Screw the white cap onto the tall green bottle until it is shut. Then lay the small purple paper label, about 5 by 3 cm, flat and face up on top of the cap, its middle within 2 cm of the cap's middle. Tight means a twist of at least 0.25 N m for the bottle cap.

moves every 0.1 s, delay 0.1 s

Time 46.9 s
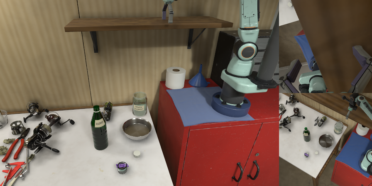C529 R531534462500600500485500599092e596487446

hold
R499499492
R498498480500499501500
R496496463
R494494446500498502500
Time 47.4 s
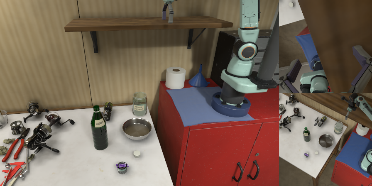C529 R530533459500600500485500599092e596487445

R492493434500498502500
R492492428499497503500
R492495426499497503500
R491498426499497504495
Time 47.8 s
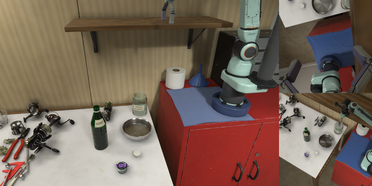C529 R528531439498600500482500598092e597487442

R490510429499496505500
R488525436498495507491
R488543449497493509500
R488557465497493511494
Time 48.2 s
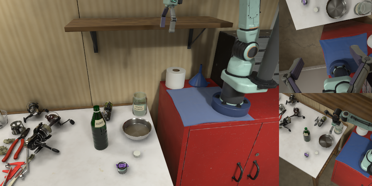C529 R524535417492600499478500598083e594488437

R488567479497493511500
R489572489497493511496
R489574495496493511500
R489575497496493511497
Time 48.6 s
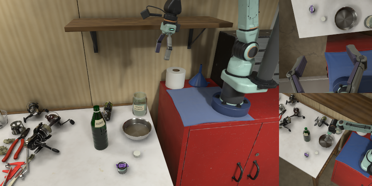C529 R521556409480598495471499596075e592488435

R489575498495493511500
R490575498495492511496
R490575498495493511500
R490575498495493511496
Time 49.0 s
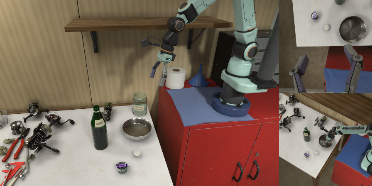C529 R517580408470595488463500593068e584491433

R489575498495493511500
R489575499495493511496
R490575499495493511500
R490575499495493511496
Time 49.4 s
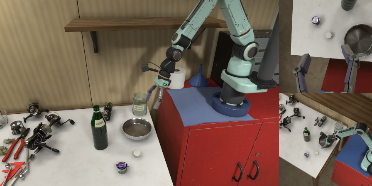C529 R513604407460590480455500590060e569500430

R490575498494493511500
R489575498494494510500
R489575498495494509500
R488575497495495508500
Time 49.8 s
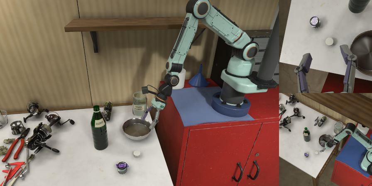C529 R510628405452583471449500586056e552518428

R488568497
R490557496
R492540498499500502500
R496523499
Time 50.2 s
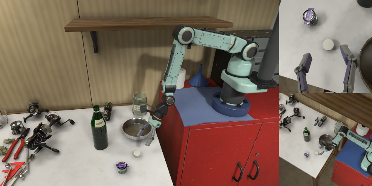C529 R506648404449579467445500584056e542540428

hold
hold
hold
hold
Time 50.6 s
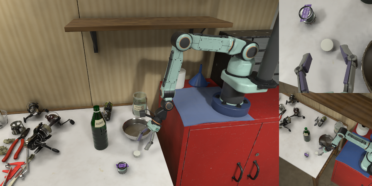C529 R505652404448579467446500584056e541546428

R496508498
R492515496500500500496
R488522494
R487525493500500500493
R489524494
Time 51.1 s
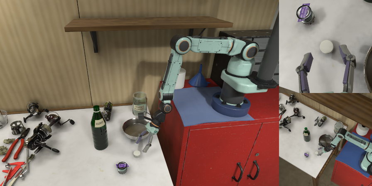C529 R503656403448579467446500584052e540550427

R491520495
R495513496
R497507498
hold
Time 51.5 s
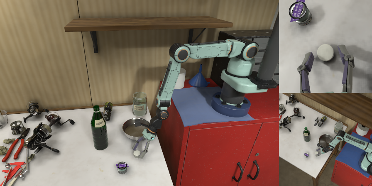C529 R500663401448579467446500584048e540557426

R500501500500500500460
R500500500500500500460
R500500500500500500460
R500500500500500500460
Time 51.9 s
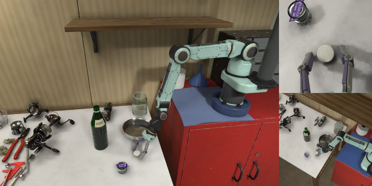C529 R500663401448579467446500584043e540558426

R500500500500500500470
hold
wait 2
R500488500500498500500
R498474500500496500500
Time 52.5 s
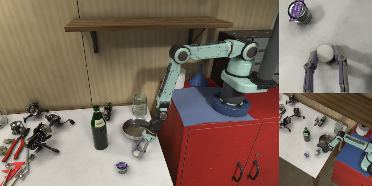C529 R500663401448579467446500584030e540558426

R493456502500494500500
R486443505500492500500
R477437509500489500500
R469436511500488500500
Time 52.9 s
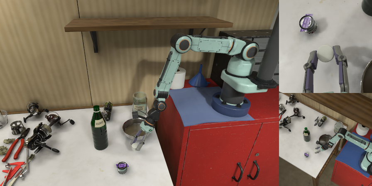C529 R497650401451579463440500580030e541548427

R463437513500487500500
R461438514500487500500
R460439515500487500500
R460439515500486500500
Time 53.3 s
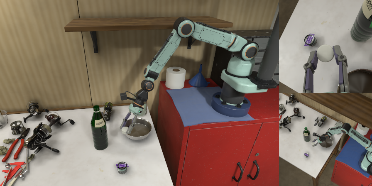C529 R484627406457579456428500570030e543533434

R459439515500486500500
R459441515500487500500
R460452515500488500500
R460465515500489500500
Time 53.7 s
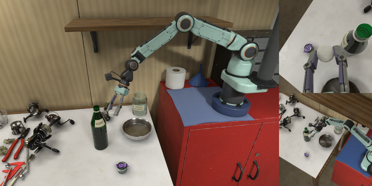C529 R473610410464579451420500560030e544531439

R462478514500490500500
R465489512501492501500
R467497510502494503500e490575505
R477501512500497501500
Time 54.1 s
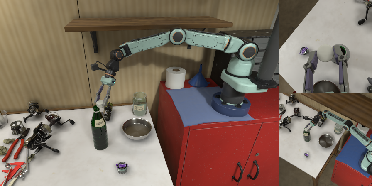C529 R461604413470579447413500550030e540545446

R488502511
hold
R499501503499501499500
hold
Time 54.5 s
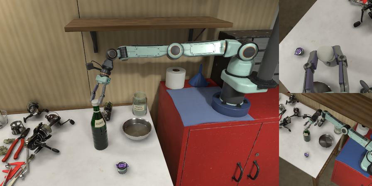C529 R456604416470579446412500548030e539561445

hold
hold
R500506501
R501511501
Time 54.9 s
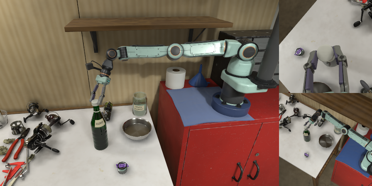C529 R456604416470579446413500549030e539562445

R501514501
R500513501e500503502
R500512501e500502501
R500511500e500502500
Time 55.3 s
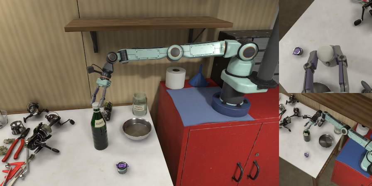C529 R456608416470579446413500549030e539563445

R500508500
R500505500
hold
hold
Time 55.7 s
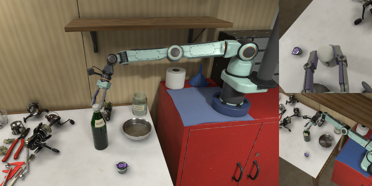C529 R456610416470579446413500549030e539564445

hold
R500504498501506500500
R501506498501513500500
R503507499500524500500
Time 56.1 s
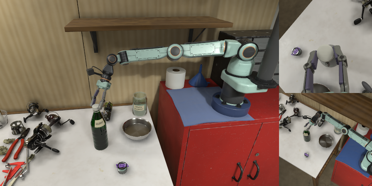C529 R456610416468579448414500551030e539563445

R504507501500532499500
R505508502500538499500e508447485
R505508501500540499500e508459477
R504508500500541499500e507471474
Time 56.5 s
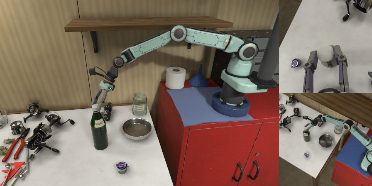C529 R456610416452578460436500576030e540543446

R504508499500541498500
R503507498500541498500
R503508498500540498500
R503508498500541498500
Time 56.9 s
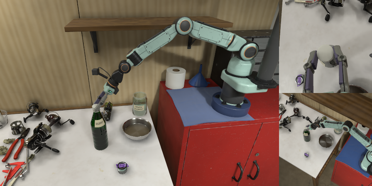C529 R457610415440578484475500597030e542535438

R502508498500541498500
R502508497500541498500
R502508498500540498500
R502508498499537499500
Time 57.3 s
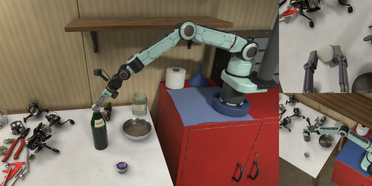C529 R457610415439578512518500598030e543537428

R502508499499533499500
R501508500499529499500e504566468
R500508499498525499500e505570479
R500507495498520500500e503558493
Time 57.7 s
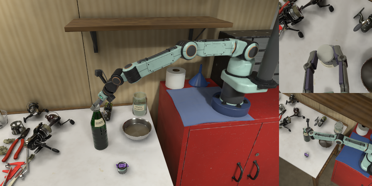C529 R456610415447579532552500585030e543551416

R503506494500515499500e500537503
R504503495501509499500e499516505
R503501499501505499513e499503504
R502500500
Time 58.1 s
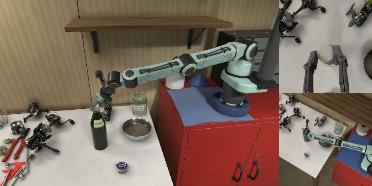C529 R456610414452578540565501576030e544565414

hold
hold
hold
hold
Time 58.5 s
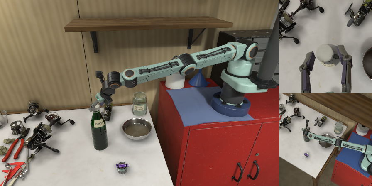C529 R457610414454579541566500575043e544565415

R498499501499494500500
R498500502500487500500
R499500501501480500500
R501500500501471500500
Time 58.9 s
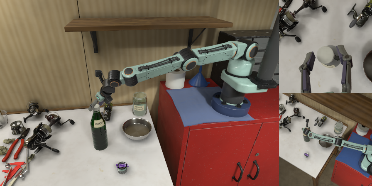C529 R456610415451579536560501580043e544560413

R501500499501462500500
R502500500500454500500
R503500500500449500500
R502500501499446500500
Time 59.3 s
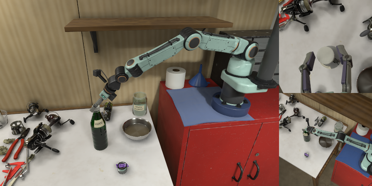C529 R456610415440579515522499597043e545541416

R501499502499444500500
R500499503499444500500
R500499503499445500500
R500500502500451500500
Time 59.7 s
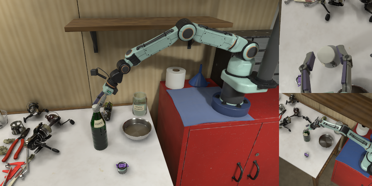C529 R456610415443579477463500593043e543536428

R501501501500457500500
R501501501500465500500
R500500502500473501500e496563530
R499499505501481501500e499553517
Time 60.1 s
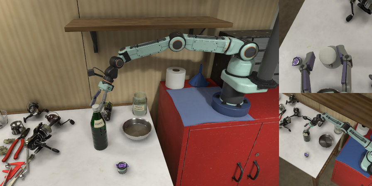C529 R456610414460579454425500566043e539550442

R496498507501486502500e501536503
R498499506500488500460e501521493
R502500502499490499460e500510491
R505501499499493498460e500503493
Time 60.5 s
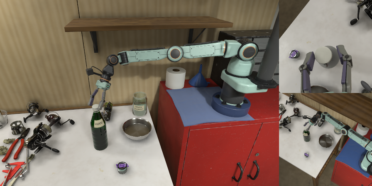C529 R455610416466579449415498553042e539564445

R503501498499496499462e500500496
hold
hold
hold
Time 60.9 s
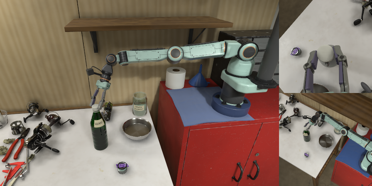C529 R456610416469579447413499549030e539565443

hold
hold
R500503498500505500500e499479512
R502506498500510499500
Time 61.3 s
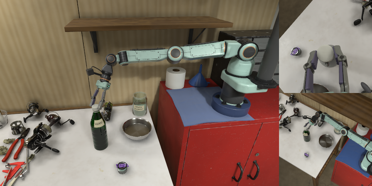C529 R456610416469579447413499549030e539565443

R503507499499519499500
R504508500499528499500
R505508501499535499500
R505508501499539498500
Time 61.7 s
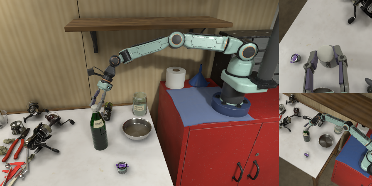C529 R455610415459579454425499566030e539550448

R505508502500541498500
R503507500501541499500
R503507500501541499500
R502507500500541499500
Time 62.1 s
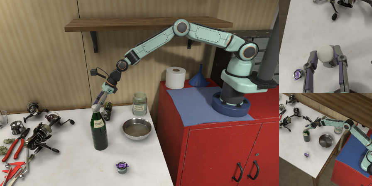C529 R456611415443578475460500592030e541538444

R502507499500541499500
R502507499500541498500
R502507499500541498500
R501507499500541499500
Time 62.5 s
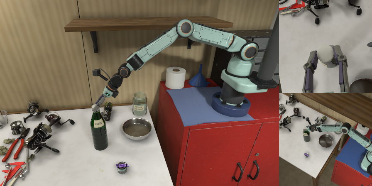C529 R456611415438578502503500600030e542537434

R501507499500537499500
R502507500500531499500
R502507501500525499500
R501508501499521499500e506554471
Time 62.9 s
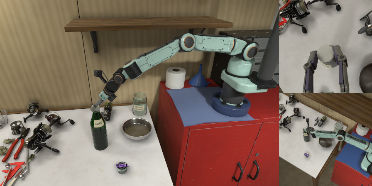C529 R456611414443579525540500592030e542546421

R501507499499518499500e507556478
R501507497499516500500e505544488
R500506494499513500500e502529499
R500505496500512500500e498516509
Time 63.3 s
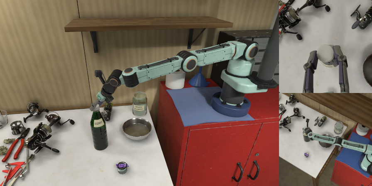C529 R456611414449579535558501582030e544561414

R502503500501510499500e496507511
R502500502501506499513e497501509
Re498497506
hold
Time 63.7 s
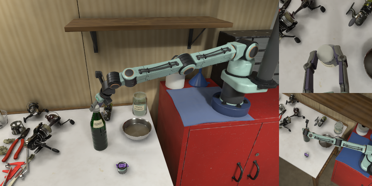C529 R456611413453579540565501576030e544565415

R500499501
R499498500
R498497500499496501500e503480490
R499497500500491500500e507462482
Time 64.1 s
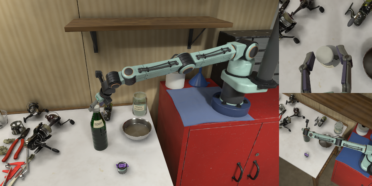C529 R456610414454579540566500575043e543564416

R501496500501486500500e509452481
R502496500501482500500
R501494501501473500500
R501493501501463500500
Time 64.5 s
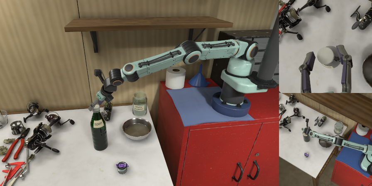C529 R456609414447579531550500587043e546548411

R502492501500454500500
R502492501499449500500
R502493501499448500500
R501494502499449500500
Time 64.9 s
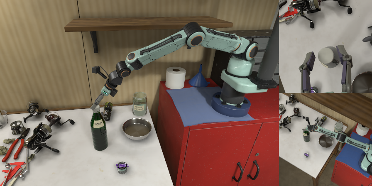C529 R456607415439579504506499600043e547537414

R500496502500455501500
R500497502500462501479
R500499501500474500500
R500499501
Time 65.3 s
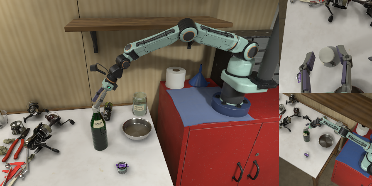C529 R456606415443579475459499591043e544536425

hold
hold
hold
hold
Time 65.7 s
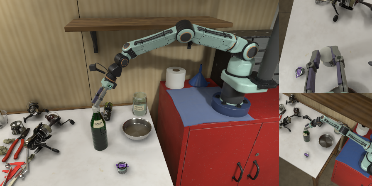C529 R456606415446579471452500588022e543538428

hold
R500502499
R500504498
R501507498
R501509499500501500500
R502509500500505500500
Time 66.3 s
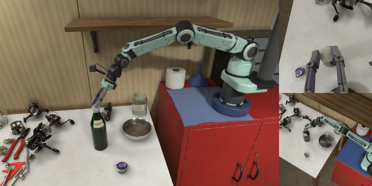C529 R456607415446579471452500588022e543538428

R502509500500511499500
R502510500500519498500
R502511499500526498500
R503512499500530498500
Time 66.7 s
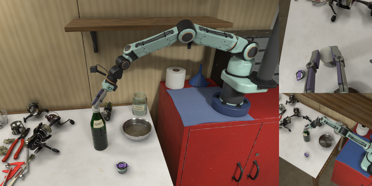C529 R456607415443578475460500592023e544537426

R503512499500531498500
R503513499500528498500
R503514500500523498500
R503514500500515498500
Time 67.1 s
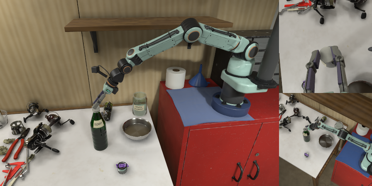C529 R456607414438578494491500600023e546535418

hold
hold
hold
hold
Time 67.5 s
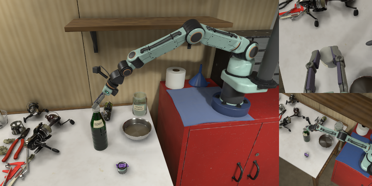C529 R456607414437578502503500600023e547535416

R503516500500507497500
R504518500500513497500
R504518500500520496500
R504518500499523496500
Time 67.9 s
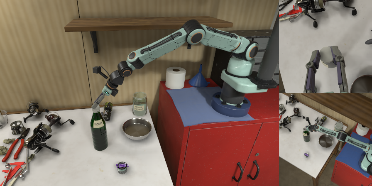C529 R456607414437578505509500600023e547536415

R504518500499524496500
R504518500499522497500
R503518500500521497500
R503518500500520497500
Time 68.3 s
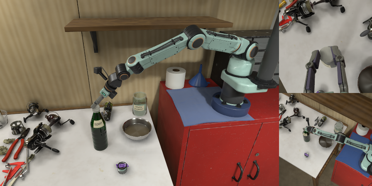C529 R456607414441578520533501594024e547540412

R503518500499519497500
R503518501499519497500
R503518501499520497500
R504518501499519497500e491558513
